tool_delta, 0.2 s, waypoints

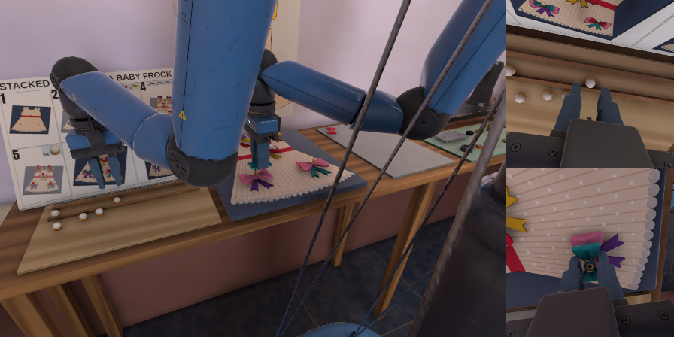R 16 325 597, 1 100 0, 36 0 -93, 22. L -325 328 520, 1 100 0, 93 -1 36, 24. Base. Camera 389, 0 50 87, 100 1 0

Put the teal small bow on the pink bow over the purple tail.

R487500513500500500479 L499500500500499500500 B500500500
